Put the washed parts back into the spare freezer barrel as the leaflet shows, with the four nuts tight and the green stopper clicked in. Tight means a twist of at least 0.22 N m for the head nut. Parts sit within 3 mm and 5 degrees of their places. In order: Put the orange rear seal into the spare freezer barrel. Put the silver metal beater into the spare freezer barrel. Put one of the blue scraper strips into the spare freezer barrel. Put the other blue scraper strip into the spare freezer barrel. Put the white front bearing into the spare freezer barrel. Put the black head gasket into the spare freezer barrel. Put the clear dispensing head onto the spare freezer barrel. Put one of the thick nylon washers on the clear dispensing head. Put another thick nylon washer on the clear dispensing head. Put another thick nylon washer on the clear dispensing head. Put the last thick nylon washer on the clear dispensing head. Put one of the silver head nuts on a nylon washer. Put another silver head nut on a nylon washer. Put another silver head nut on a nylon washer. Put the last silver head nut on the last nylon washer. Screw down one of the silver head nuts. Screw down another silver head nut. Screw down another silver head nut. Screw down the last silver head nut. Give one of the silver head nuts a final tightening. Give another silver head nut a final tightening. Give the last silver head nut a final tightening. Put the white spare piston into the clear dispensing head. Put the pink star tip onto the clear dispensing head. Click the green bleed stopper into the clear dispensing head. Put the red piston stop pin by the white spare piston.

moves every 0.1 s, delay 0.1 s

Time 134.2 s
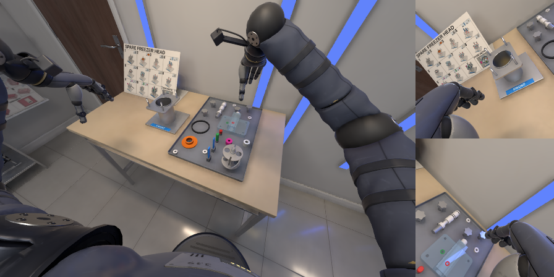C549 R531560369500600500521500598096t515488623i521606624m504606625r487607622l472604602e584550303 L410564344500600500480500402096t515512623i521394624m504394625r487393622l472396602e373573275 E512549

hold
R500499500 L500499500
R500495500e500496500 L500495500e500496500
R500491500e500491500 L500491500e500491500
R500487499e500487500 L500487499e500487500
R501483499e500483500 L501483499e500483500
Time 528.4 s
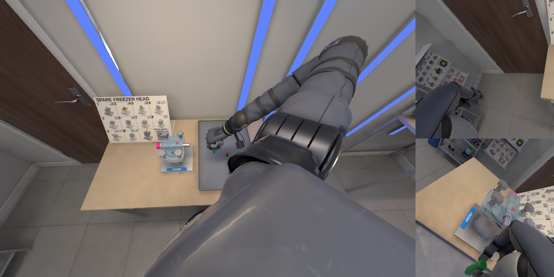C556 R508647338500600500400500495003t516533624i516558625m507545563r490543556l478542551e585539345 L359562210500600500575500434096t515512623i521394624m504394625r487393622l472396602e400571144 E452556

R476474499e498497501
R466473499e501514500
R458475499
R456479500
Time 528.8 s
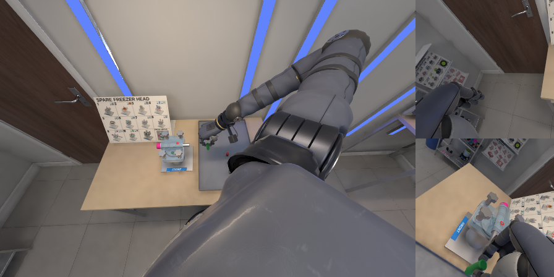C556 R493635338500600500400500495003t516533624i516558625m507545563r490543556l478542551e586547345 L359563210500600500575500434096t515512623i521394624m504394625r487393622l472396602e400571144 E452556

R455481500e493590488
R453485500e472583494
R450489499501500500500
R449494499
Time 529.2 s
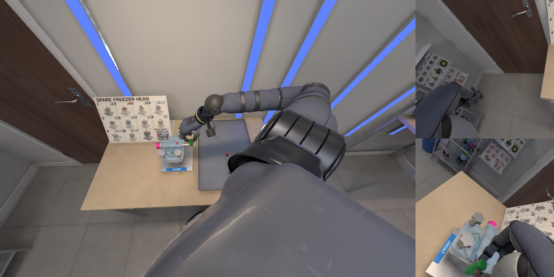C556 R475628338500600499400500495003t516533624i516558625m507545563r490543556l478542551e575582342 L358562210500600500575500434096t515512623i521394624m504394625r487393622l472396602e400571144 E452556

R449502499
R456513498
R473528499
R488536500
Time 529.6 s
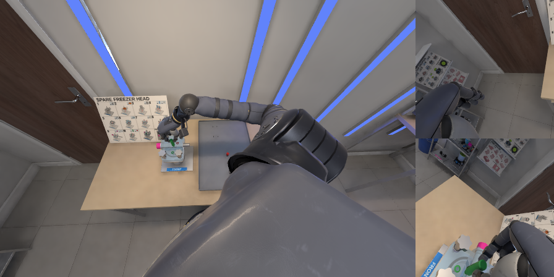C556 R454633337501600500400501494003t516533624i516558625m507545563r490543556l478542551e557597341 L359563210500600500575500434096t515512623i521394624m504394625r487393622l472396602e401571144 E452556

R498533500501500501500
R501524500
R501512500
hold
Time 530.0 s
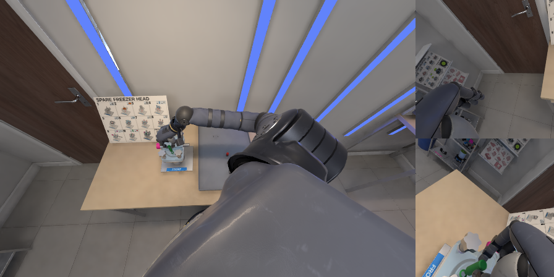C556 R453644337500600500400500494003t516533624i516558625m507545563r490543556l478542551e556601338 L359562210500600500575500434096t515512623i521394624m504394625r487393622l472396602e400571144 E452556

hold
R500500500
hold
R502501501499500502500
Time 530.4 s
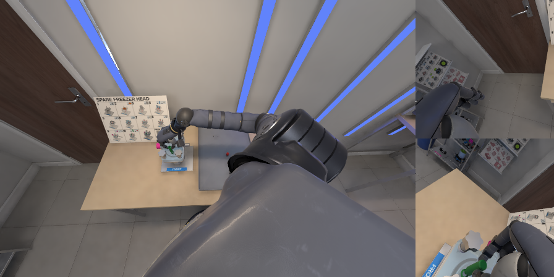C556 R453644337500600501400500494003t516533624i516558625m507545563r490543556l478542551e556601338 L359562210500600500575500434096t515512623i521394624m504394625r487393622l472396602e400571144 E452556

R502502502
R502504501499500501500
R500505500
R500505500
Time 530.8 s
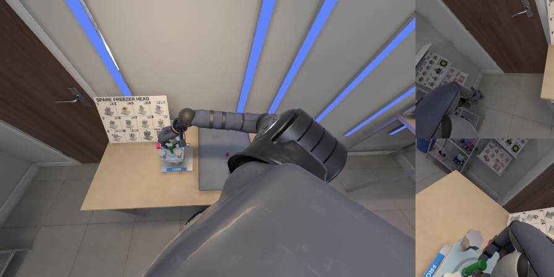C556 R454646338498600499400498494003t516533624i516558625m507545563r490543556l478542551e558601337 L359562210500600500575500434096t515512623i521394624m504394625r487393622l472396602e400571144 E452556

R500504500
R500505500
R500505500
R500505500
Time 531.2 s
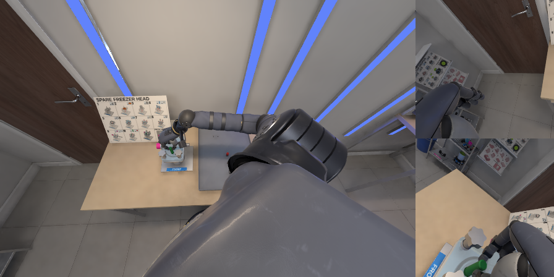C556 R453648338498600499400498494003t516533624i516558625m507545563r490543556l478542551e558601337 L359562210500600500575500434096t515512623i521394624m504394625r487393622l472396602e400571144 E452556

R500504500
hold
hold
R501501500t501516495i502485495
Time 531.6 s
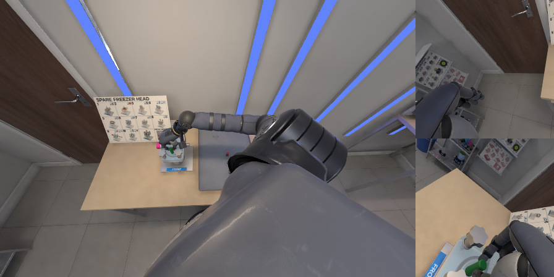C556 R453649338498600499400498494003t516533624i516558625m507545563r490543556l478542551e558602336 L359562210500600500575500434096t515512623i521394624m504394625r487393622l472396602e400571144 E452556

R501503500t502524491i504478490l501499501
R500505500t502525490i504476489
R500507500i505476489
R500509500500500500500
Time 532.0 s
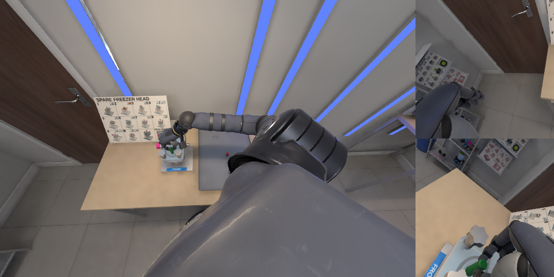C556 R453649338497600499400497494002t515535624i516558625m507545563r490543556l478541552e557602337 L358562210500600500575500434096t515512623i521394624m504394625r487393622l472396602e400571144 E452556

R501511500t503524491l500501499
R501513500
R501514500
R501515500
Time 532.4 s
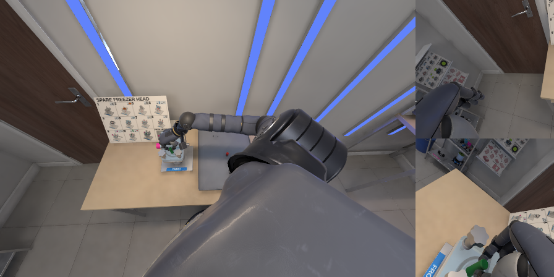C556 R453650338496600500400496494002t514534624i516557625m507545563r490543556l478542551e557602336 L358562211500600500575500434096t515512623i521394624m504394625r487393622l472396602e400571145 E452556

hold
hold
hold
R502509499
R502506499
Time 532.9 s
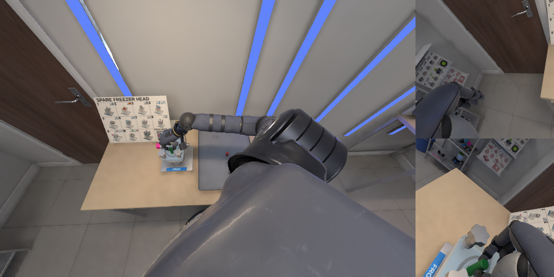C556 R453650338496600500400496494002t514534624i516557625m507545563r490543556l478542551e557602336 L358562211500600500575500434096t515512623i521394624m504394625r487393622l472396602e400571145 E452556

R501503500
R501499500
R501496499
R500494499
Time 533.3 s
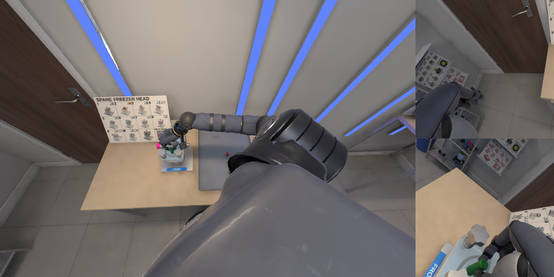C556 R454650337498600499400498495002t514534624i516557625m507545563r490543556l478542551e558602336 L359562210500600500575500434096t515512623i521394624m504394625r487393622l472396602e401571144 E452556

R500494499
hold
hold
R501499499
hold
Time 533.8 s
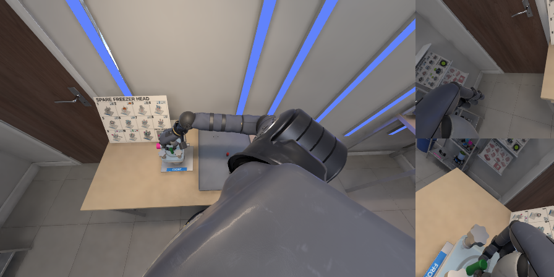C556 R454649337498600499400498495002t514534624i516557625m507545563r490543556l478542551e558602336 L359562210500600500575500434096t515512623i521394624m504394625r487393622l472396602e401571144 E452556

hold
hold
R500500500
hold
R501499499
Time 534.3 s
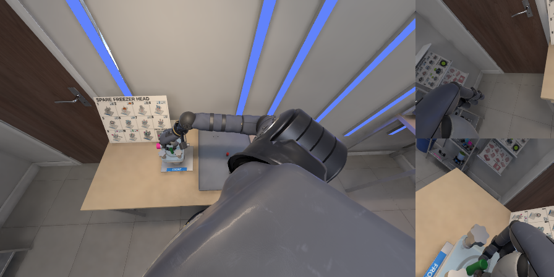C556 R453650338497600499400497494002t514534624i516557625m507545563r490543556l478542551e558602336 L359562210500600500575500434096t515512623i521394624m504394625r487393622l472396602e400571144 E452556

hold
Rt503523491
Rt502511496i502489496
Rt500499500i500501500
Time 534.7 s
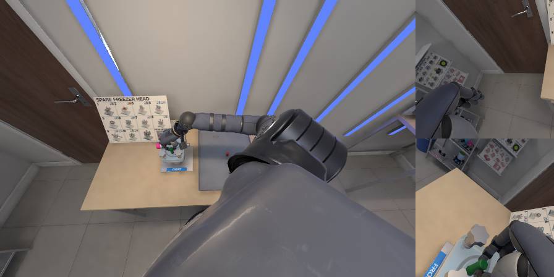C556 R454650337497600499400497495002t514534624i516558625m507545563r490543556l478542551e558602336 L359562210500600500575500434096t515512623i521394624m504394625r487393622l472396602e400571144 E452556

Rt500498500i500502500
Rt500497500i499503500
Rt500497500i499503500
Rt501495500i499506500m500499503r500499502l500499502
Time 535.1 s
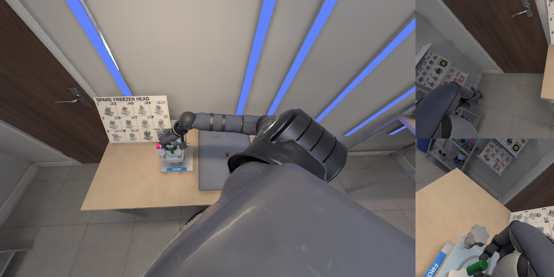C556 R454649337497600499400497495007t513531624i515561625m507545563r490543556l478542551e558602336 L359562210500600500575500434096t515512623i521394624m504394625r487393622l472396602e400571144 E452556

Rm500500504r501497504l500499503
Rm500499508r500498506l500498503
Rt501499500r500499504l501498505
Rt501500500m500501504r500500502l501499503
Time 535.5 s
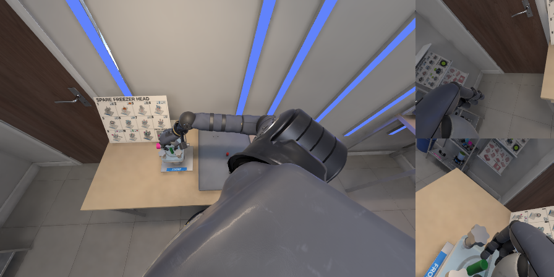C556 R454649337497600499400497494013t514527624i515566625m507544570r490540562l478540556e558602336 L359562210500600500575500434096t515512623i521394624m504394625r487393622l472396602e400571144 E452556

Rm500500502r500500502l500501503
Rm499500502r500500502l500500502
Rm499500502r500500502
Rm500500502r500500502
Rt500499500i500501500m500500502r500500502l501500501
R500491500500501500500t500497500i500503500r500500502l501500501
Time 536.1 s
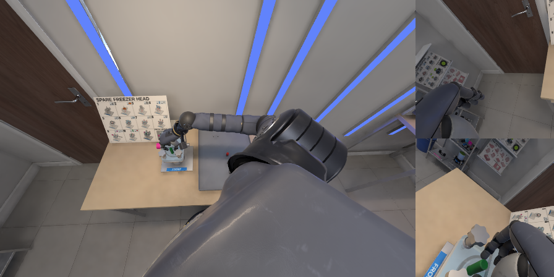C556 R454649338497600499400497495013t515527624i515567625m506544573r490540565l478540558e558602336 L359562210500600500575500434096t515512623i521394624m504394625r487393622l472396602e400571144 E452556

R501477500500502500500
R512472502500506500500
R528477505500513500500
R542489507500518499500
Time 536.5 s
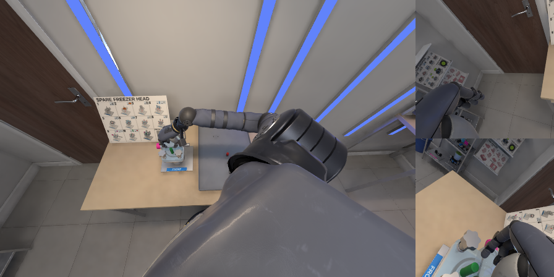C556 R460640339497600500400497505017t515524624i515569625m506544574r490540566l479540559e565597337 L359563210500600500575500434096t515512623i521394624m504394625r487393622l472396602e401571144 E452556

R550499509500520499500
R552506509500520499500
R551510508500520499500
R550514508500520499500e540474480
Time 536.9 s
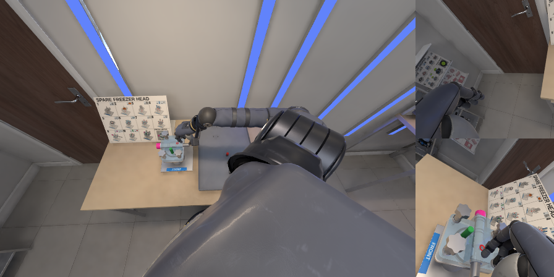C556 R481641343498600500406498535017t515524624i515569625m506544574r490540566l479540559e585584333 L358562210500600500575500434096t515512623i521394624m504394625r487393622l472396602e400571144 E452556

R549517509500520499500e536482473
R548519509500520499500
R548521508500521500500
R548525508500521499500
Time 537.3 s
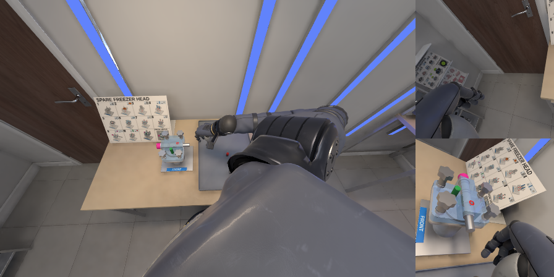C556 R502649346498600500421498562017t515524624i515569625m506544574r490540566l479540559e599580318 L359563210500600500575500434096t515512623i521394624m504394625r487393622l472396602e400571144 E452556

R547528508500521499500
R544531508500521499500
R541534508500521499500
R536537507500520499500
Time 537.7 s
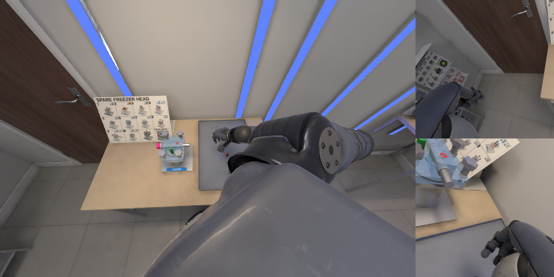C556 R521662350499600500444499583017t515524624i515569625m506544574r490540566l479540559e604586298 L359563210500600500575500434096t515512623i521394624m504394625r487393622l472396602e400571144 E452556

R530541505500519499500
R520539503500517499500
R509534501500513499500
R503522500500507499500e487517489
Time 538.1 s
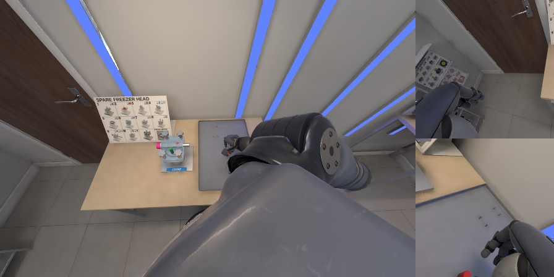C556 R531677352499600500465500594017t515524624i515569625m506544574r490540566l479540559e598599283 L359562210500600500575500434096t515512623i521394624m504394625r487393622l472396602e400571144 E452556

R500509499e496506498
R500502500500501500500
hold
hold
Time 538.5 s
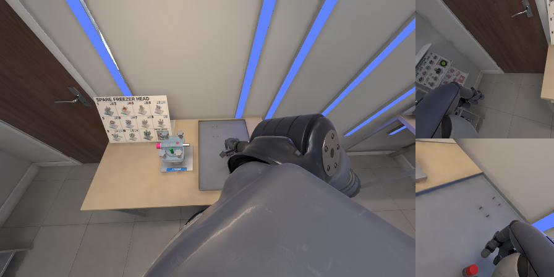C556 R531681352500600500469500595017t515524624i515569625m506544574r490540566l479540559e597600283 L359562210500600500575500434096t515512623i521394624m504394625r487393622l472396602e400571144 E452556

R500504500
R500512500t500501500i500499500
R500516500t500503500i500497500
R500515500t501508499i501493499m500500498r500500498l500500498
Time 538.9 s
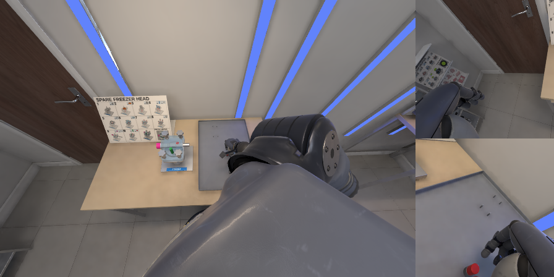C556 R531684352500600500469500595017t515524624i515569625m506544574r490540566l479540559e595602282 L359562210500600500575500434096t515512623i521394624m504394625r487393622l472396602e400571144 E452556

R500510500t500503500i500498500m500499500r500500499l500499500
Rt500499500i500501500m500500501r500500501
Rr500500501
Rt500499500i499500500r500500501l500500501
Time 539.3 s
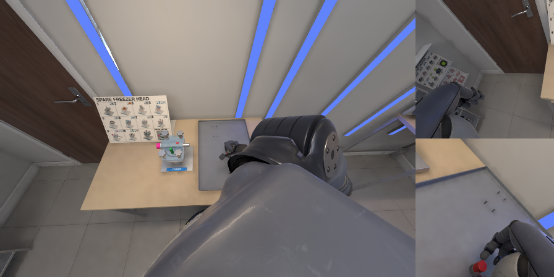C556 R531687352500600500469500595012t515528624i515567625m506543574r490540566l479539559e594603282 L359562210500600500575500434096t515512623i521394624m504394625r487393622l472396602e400571144 E452556

Rt500504500i500496500
Ri500491500
Rt500504500i500495500
Rt500504500i501495500
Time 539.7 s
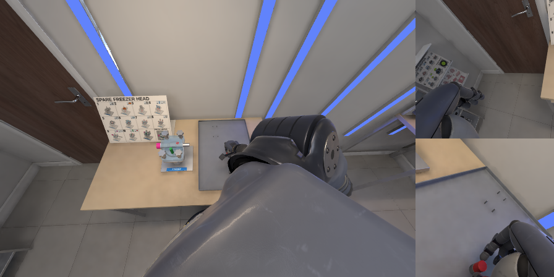C556 R531687352500600500469500595006t515531624i515561625m506544575r490540566l478539560e594603282 L359562210500600500575500434096t515512623i521394624m504394625r487393622l472396602e400571144 E452556

Ri500497500
Rt500501500
Rt500502499i500496498m500500499r500500499
Rt501507498i502492497m500500497r500500497l501500498
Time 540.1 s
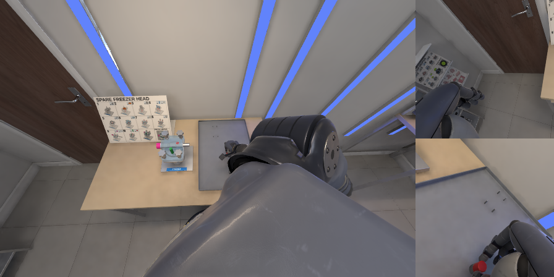C556 R531687352500600500469500595005t515531624i516559625m506544574r490540566l478539560e594603282 L359562210500600500575500434096t515512623i521394624m504394625r487393622l472396602e400571144 E452556

Rt501508498
Rt501509498i501493498m500500497r500500497l501501497
Rm500500497r500500497l501501497
Rm500500497r500500497
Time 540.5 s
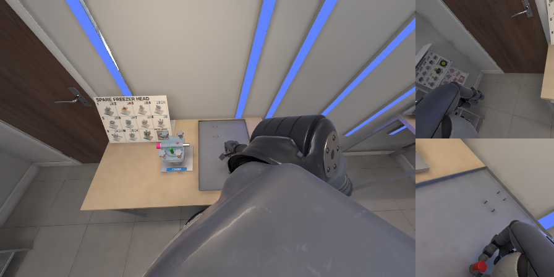C556 R531687352500600500469500595004t515533624i516559625m506544571r490540562l479540556e594603282 L359562210500600500575500434096t515512623i521394624m504394625r487393622l472396602e400571144 E452556

Rt500507498i501492498m500500497r500500497l500500498
R500497500m500500497r500500497l500500498
R500491500
R500485500t501507498m500500497r500501497l500501498
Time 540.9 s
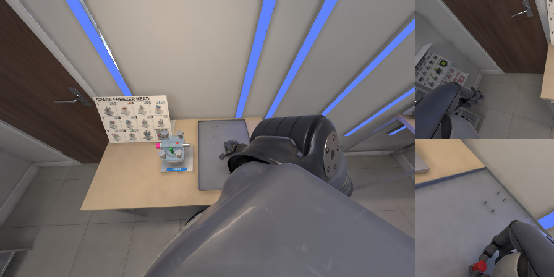C556 R531685352500600500469500595004t515532624i516559626m506544567r490540559l479540554e595602282 L359562210500600500575500434096t515512623i521394624m504394625r487393622l472396602e400571144 E452556

R500480500
R496472500
R489463499m500500497r500501499l500501498
R481458499e505492511
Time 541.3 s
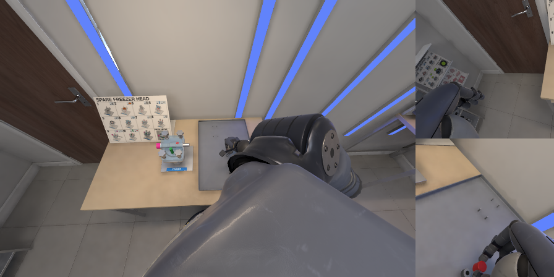C556 R528671351500600500469500595004t515532624i516559625m507544564r490541557l478541552e598599283 L359562210500600500575500434096t515512623i521394624m504394625r487393622l472396602e400571144 E452556

R475459498e500498515
R469461498m500501499r499501499
R464465498
R461468498
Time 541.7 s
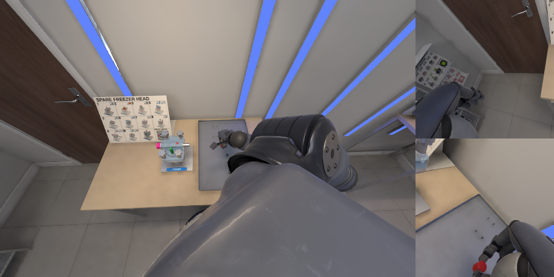C556 R516656350500600500469500595004t515532624i516559625m507545563r490542556l478542551e595601290 L359562210500600500575500434096t515512623i521394624m504394625r487393622l472396602e400571144 E452556

R459471497
R457473497
R456475497
R455478497
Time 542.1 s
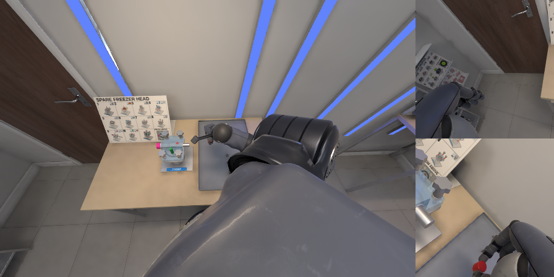C556 R495643349500600500469500595004t515532624i516559625m507545563r490542556l478542551e580612300 L359562210500600500575500434096t515512623i521394624m504394625r487393622l472396602e400571144 E452556

R453480497
R452482497
R452485497
R452490497e448509515
